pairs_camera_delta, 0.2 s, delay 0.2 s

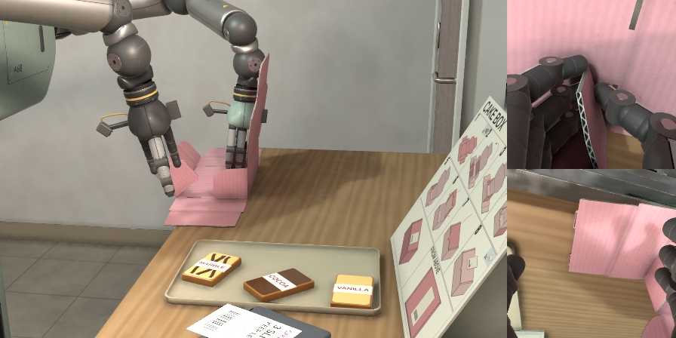R -163 10 1329, 24 90 37, -17 -33 93, 114, tips 0 -67 145, 23 64 147, 0 65 147, -23 64 147. L -35 -16 1667, -11 97 22, -1 -22 97, 0, tips 0 10 143, 23 -12 146, 0 -6 147, -23 1 143. Base. Camera 508, -2 -95 -30

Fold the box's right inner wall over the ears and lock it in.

R: position x=-11 y=+20 z=-3 rotation rx=+3.3 ry=-11.8 rz=-12.7 grip=-13 thumb thumb_x=+0 thumb_y=+5 thumb_z=+0 index index_x=+0 index_y=-8 index_z=+0 middle middle_x=+0 middle_y=-8 middle_z=+0 ring ring_x=+0 ring_y=-8 ring_z=+0 | L: position x=-1 y=+11 z=+5 rotation rx=+0.5 ry=-0.2 rz=+1.3 thumb thumb_x=+0 thumb_y=-9 thumb_z=-3 index index_x=+0 index_y=+4 index_z=-1 middle middle_x=+0 middle_y=+8 middle_z=-4 ring ring_x=+0 ring_y=+1 ring_z=+0 | base forward=+0 left=+0 turn_left=+0.0
